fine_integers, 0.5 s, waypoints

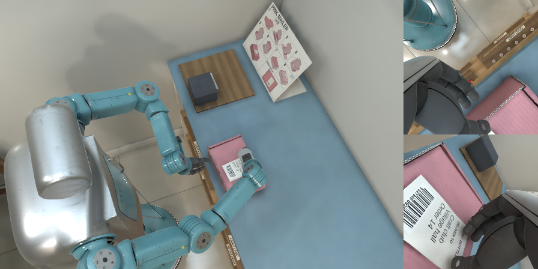R 605 -22 93, 28 3 -96, 8 100 5, 34, tips 14 23 124, 21 72 125, 4 71 125. L 432 36 128, 86 4 -51, 51 -7 86, 30, tips 15 -24 124, 21 -69 125, 4 -69 125. Base. Camera 287 -418 1354, 14 42 -90, 92 -38 -4
60484,-2242,9342,1199,28532,575,3359,1428,2286,12404,2090,7151,12535,407,7139,12503,43211,3584,12787,16476,15777,9760,2997,1514,-2437,12427,2142,-6950,12525,398,-6919,12479,0,0,0

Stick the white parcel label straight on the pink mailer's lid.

59547,-2440,10175,1095,28579,638,3740,1803,1946,12435,2087,7156,12533,404,7146,12506,42661,6708,14177,16457,15801,9724,3846,1508,-1983,12425,2142,-7381,12525,396,-7395,12479,31,61,3
